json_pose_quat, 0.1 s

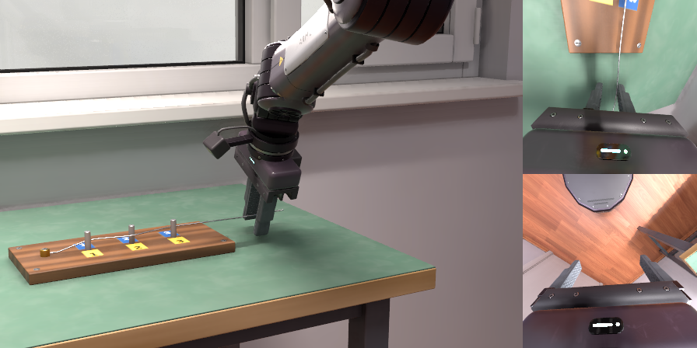R 371 58 958, 0 0 -100, 0 100 0, 110. L 518 572 845, 31 25 -91, 66 63 40, 27. Camera -555 250 1154, 94 27 -21, 28 -96 0
{"right": {"position": [0.371, 0.058, 0.958], "rotation": [0.001, 0.000, -1.000, 0.001], "gripper": 0.110}, "left": {"position": [0.518, 0.572, 0.845], "rotation": [0.096, 0.389, 0.898, 0.183], "gripper": 0.027}}

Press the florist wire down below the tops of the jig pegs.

{"right": {"rotation": [0.000, 0.000, -1.000, 0.001]}, "left": {"position": [0.519, 0.571, 0.850], "rotation": [0.095, 0.388, 0.898, 0.184]}}
